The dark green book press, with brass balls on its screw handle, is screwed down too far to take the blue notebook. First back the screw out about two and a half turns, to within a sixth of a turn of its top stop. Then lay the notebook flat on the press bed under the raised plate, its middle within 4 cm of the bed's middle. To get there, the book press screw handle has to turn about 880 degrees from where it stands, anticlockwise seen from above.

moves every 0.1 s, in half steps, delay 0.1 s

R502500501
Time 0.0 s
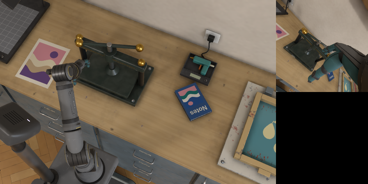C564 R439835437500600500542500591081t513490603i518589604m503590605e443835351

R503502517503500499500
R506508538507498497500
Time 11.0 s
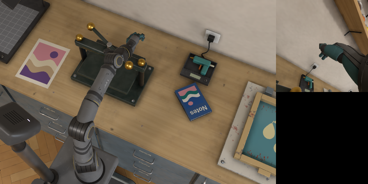C564 R500850487532584543551447568000t540572567i518561605m503561605e444836376

R526510505503508499500t503502496
R553520511504516501500
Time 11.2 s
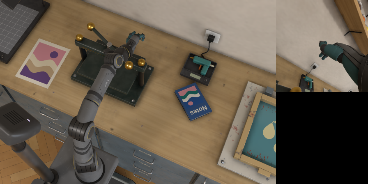C564 R501850487532584543551446567000t543573563i518561605m503561605e444836377

R584534515508524498500
R615546514509532497500t501500499
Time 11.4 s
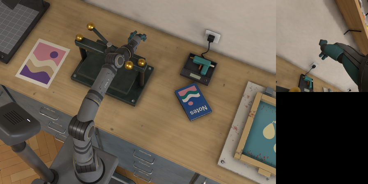C564 R505852488534584542554446564000t544574562i518561605m503561605e444837380

R643562513512536493500
R665576509513538492500t500500499e520546597
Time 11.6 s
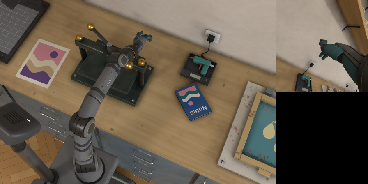C564 R517857489540582541560443556000t545574562i518561605m503561605e445839386

R679588501512538489500e531560605
R687602490512536486500e542574607
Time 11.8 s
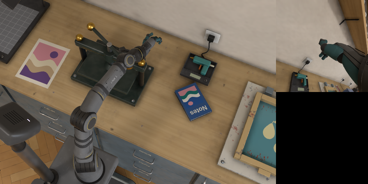C564 R527862490545580539563441549000t545574561i518561605m503561605e447843394

R689618479509532487500e552590606
R683634470507526490500e559602599
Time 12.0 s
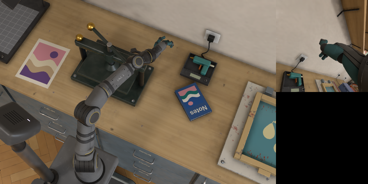C564 R542869489551578537566437541000t544574561i518561605m503561605e451849402

R671648460502520494500e567612588
R656658450498514499500
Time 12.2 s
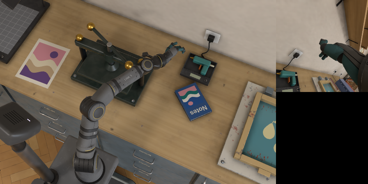C564 R560883486556576533567435535000t544574561i518561605m503561605e456857409

R637666442493510503500
R616668438492508509500e568620543
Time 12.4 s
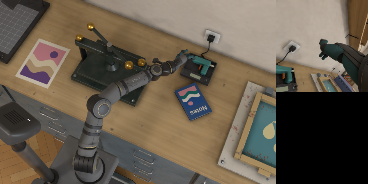C564 R568892482557576531568435533000t544574561i518561605m503561605e462866414

R596664434489506512500e561612528
R575652437490506515500e553602518
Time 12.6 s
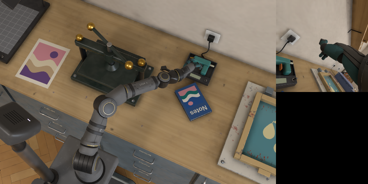C564 R578905477556578528570437533000t544574561i518561605m503561605e467875417

R556628441492506516500e542582509
R538598453494504513500e532560502
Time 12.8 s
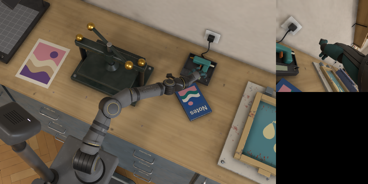C564 R583918472553581525573441534000t544574561i518561605m503561605e471882418

R524564468494502508500e522540500
hold
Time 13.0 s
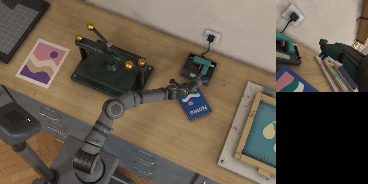C564 R587927468550584523576445534000t545574561i518561605m503561605e473886418

R506514492
hold
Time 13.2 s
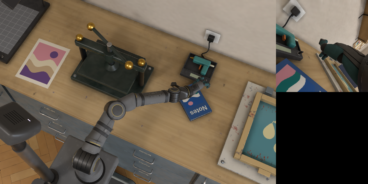C564 R587928467549584522576446535000t545574561i518561605m503561605e473887418

hold
hold
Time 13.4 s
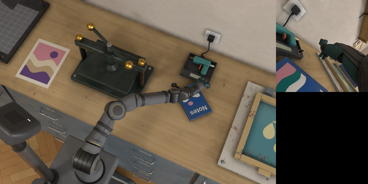C564 R587929467549584522577446535000t544574561i518561605m503561605e474887418

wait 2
R498498499
R498496499
hold
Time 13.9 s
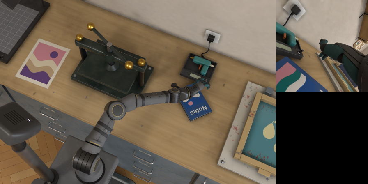C564 R587929467549584522577446535000t544574561i518561605m503561605e473887418

hold
hold
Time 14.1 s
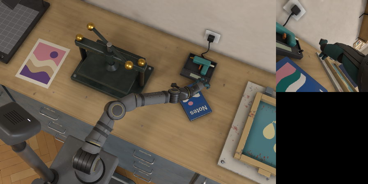C564 R587928467549584522577446535000t544574561i518561605m503561605e473887418

R500504500
R500524500
R500550500501500503500
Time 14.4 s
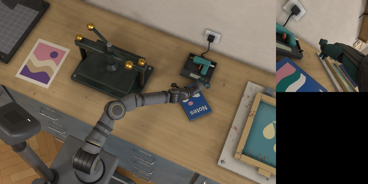C564 R587929467549584522577446535000t545574561i518561605m503561605e473888418

R503574499
R503590499
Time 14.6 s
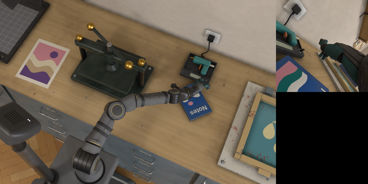C564 R587934467549585522577447535000t545574561i518561605m503561605e473891418

R501588498
R497578498
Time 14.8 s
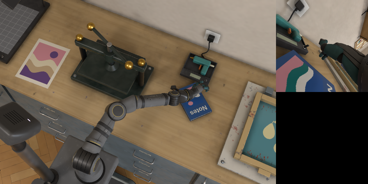C564 R587940467548585522577447535000t544574561i518561605m503561605e474897419

R483554493499498502500e479550510
R467530488499494504500e463532519
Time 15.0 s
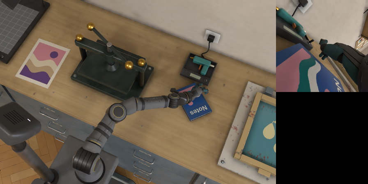C564 R587947467548585522577447535000t544574561i518561605m503561605e473902419

R449510483496486509500e446508524
R435498479493478514500e443488525
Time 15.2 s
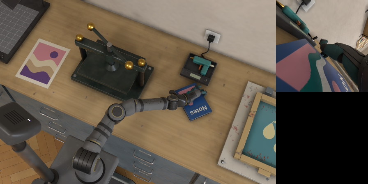C564 R583949466546586523577449537000t544574561i518562605m503562606e470903421

R424494474490472519500i500498501m500499500e444476523
R420494469487470520500i500497501m500498499
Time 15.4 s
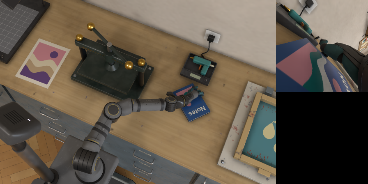C564 R577948464540588524577453544000t544574561i518562605m503562606e465902423

R421494464489468517500i500496501m500497499
R421496460491468513500i500495500m500497499
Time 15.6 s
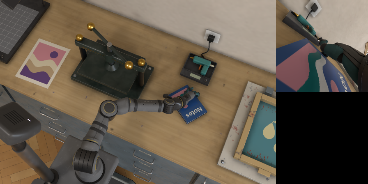C564 R572948462535590524575457550000t544574561i518561606m503561605e461900424

R422496455494468508500i500496499e459488511
R422498451497468505500i500500498
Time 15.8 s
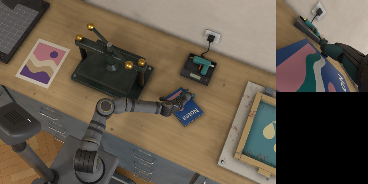C564 R566948459530592525572461557000t544574561i518559606m503560605e458898425

R426500446498468503500i500505498m500501500
R428500442499468502500i500507499
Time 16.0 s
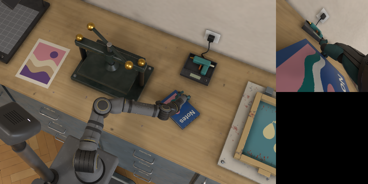C564 R560948455527593526567462564000t545574561i518559605m503559605e454898426

R433500439499470502500i500507499m500502501e479498503
R438500435500472500500i500500501m500501501e486502503
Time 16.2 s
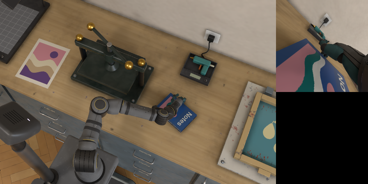C564 R554948451525593528561462569000t545574561i518564604m503562605e452897426

R444500436500474500500i500497501e493504500
R453500440500478500500i500496501m500497499
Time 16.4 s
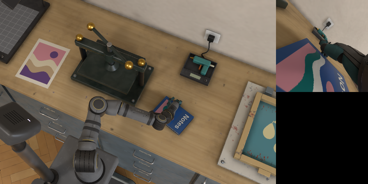C564 R548947445523593531554462575000t544574561i518564605m503563606e451898426

R468502457499484502500i500496500m500495498
Ri500495500m500494498
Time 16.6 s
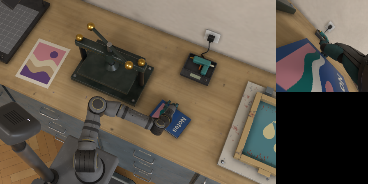C564 R544948441521592532550462578000t544574561i518562605m503561605e451898426

Rm500495498
Ri500499500m500497499
